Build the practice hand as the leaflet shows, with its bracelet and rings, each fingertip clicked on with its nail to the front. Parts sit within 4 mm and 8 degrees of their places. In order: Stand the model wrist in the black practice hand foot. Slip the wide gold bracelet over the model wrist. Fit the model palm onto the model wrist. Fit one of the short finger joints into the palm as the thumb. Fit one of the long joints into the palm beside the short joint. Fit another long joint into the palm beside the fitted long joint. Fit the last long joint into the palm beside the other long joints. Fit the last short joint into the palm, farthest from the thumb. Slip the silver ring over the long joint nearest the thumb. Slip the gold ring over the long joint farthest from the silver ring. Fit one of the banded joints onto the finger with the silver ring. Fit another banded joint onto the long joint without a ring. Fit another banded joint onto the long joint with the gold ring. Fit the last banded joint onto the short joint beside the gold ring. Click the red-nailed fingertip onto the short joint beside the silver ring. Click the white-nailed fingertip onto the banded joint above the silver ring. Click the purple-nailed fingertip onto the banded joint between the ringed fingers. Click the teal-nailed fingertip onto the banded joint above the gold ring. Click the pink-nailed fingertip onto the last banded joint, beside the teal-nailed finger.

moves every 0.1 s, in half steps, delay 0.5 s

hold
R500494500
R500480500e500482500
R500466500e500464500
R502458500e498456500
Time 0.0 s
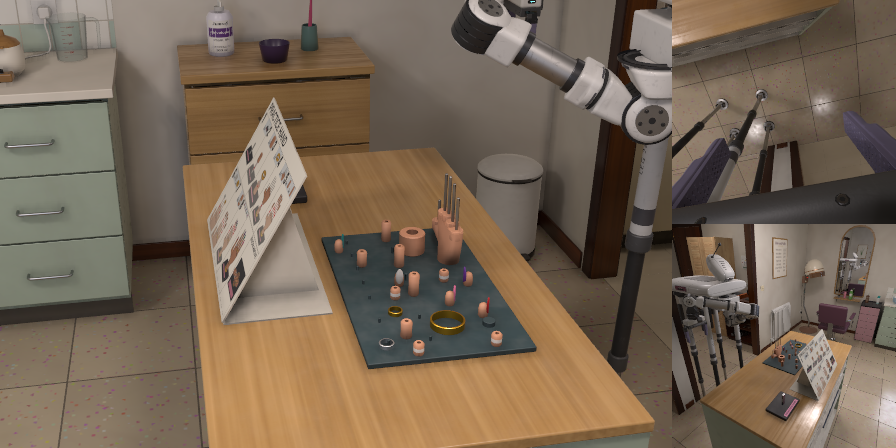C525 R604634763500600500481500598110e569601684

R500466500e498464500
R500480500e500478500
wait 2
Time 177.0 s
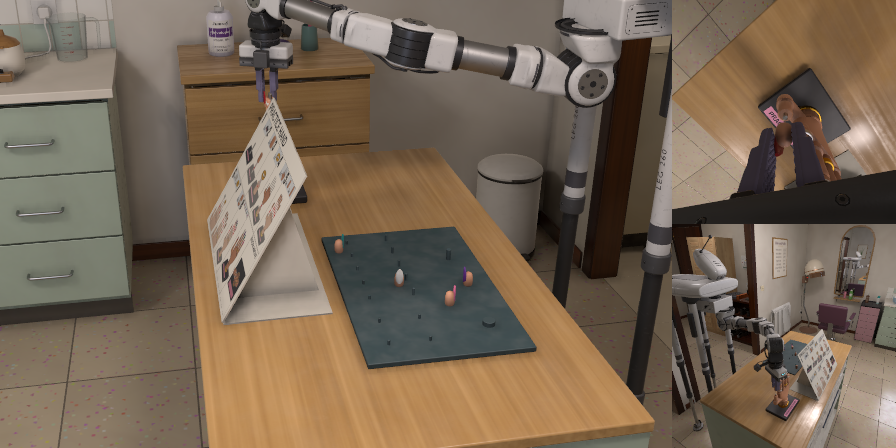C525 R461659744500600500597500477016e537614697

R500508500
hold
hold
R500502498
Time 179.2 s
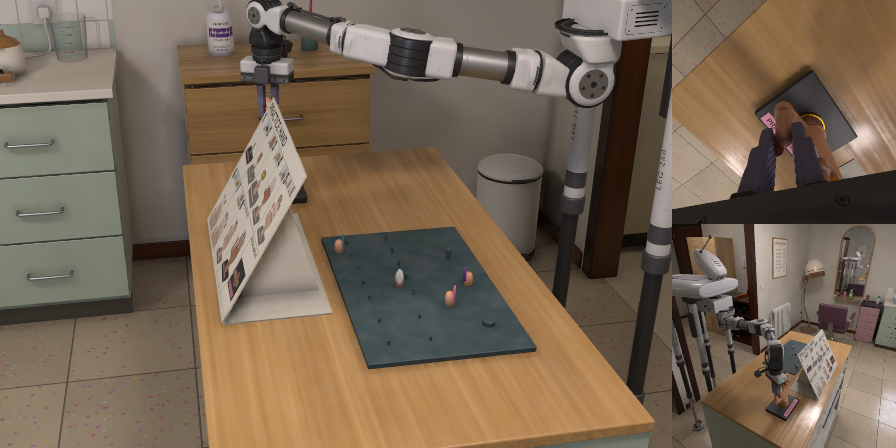C525 R461667744500600500597500476016e536618694

hold
hold
hold
hold
hold
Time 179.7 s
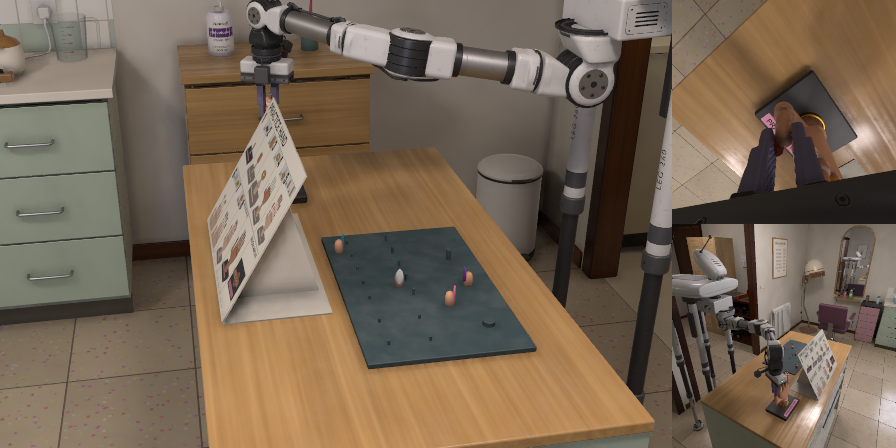C525 R461668744500600500597500476019e536618695

R500488500
R500472498500500500504
R502444494500498500500
R506424488500494500500e508458500
R510418480500490500500
R517426468500484500500
R525446451500474500500
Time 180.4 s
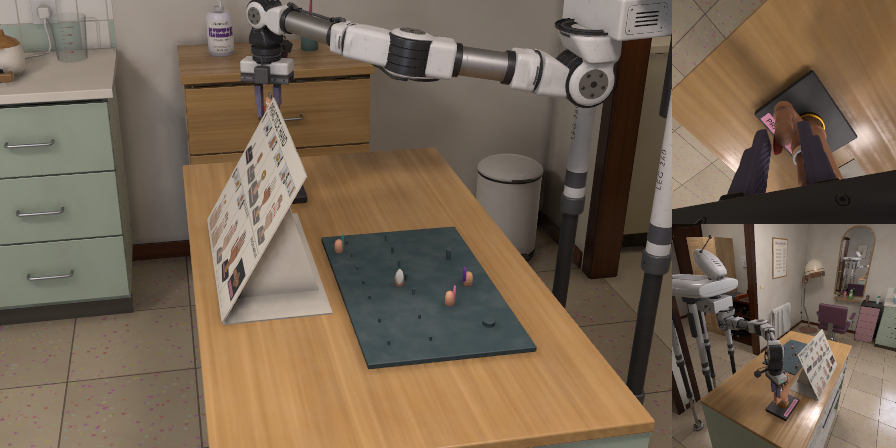C525 R461666744500600500597500476027e536617695

R535464431500464500500e518472414
R544478409500456500500e530476389
R554482393500450498500e541478379
R558484385500446498500e551480379
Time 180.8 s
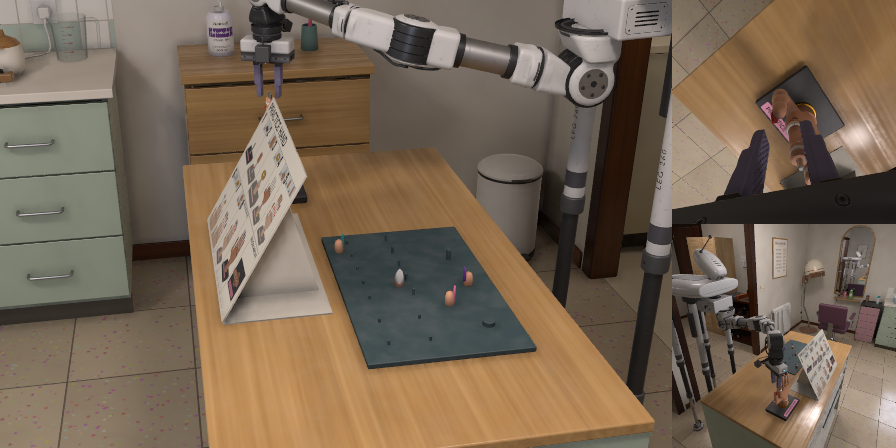C525 R463651741500600500598500481031e538609693

R558486383500444498500e558484385
R558492383502444498500e566486391
R559498381500444500500e572488398
R558512383500444500500e574494406
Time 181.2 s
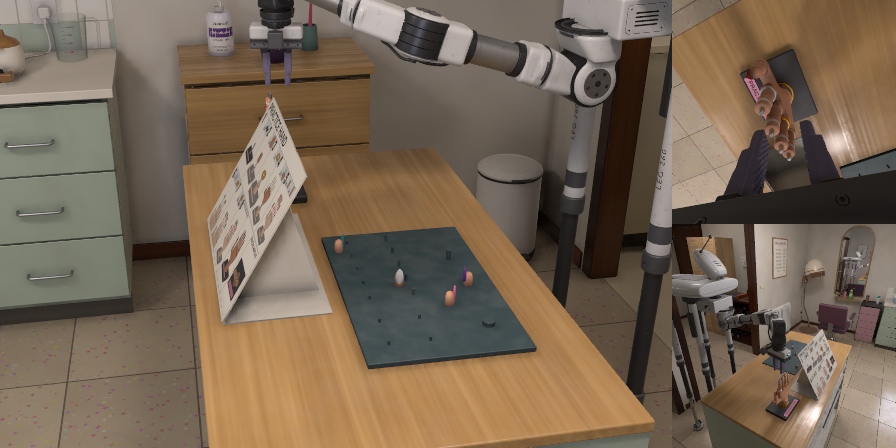C525 R469644729499600500600501503031e542605678

R556530387500446498500e578504412
R556546391500448498500e576512420
R554556393500448498500e578514428
R552560395500450498500e579518434
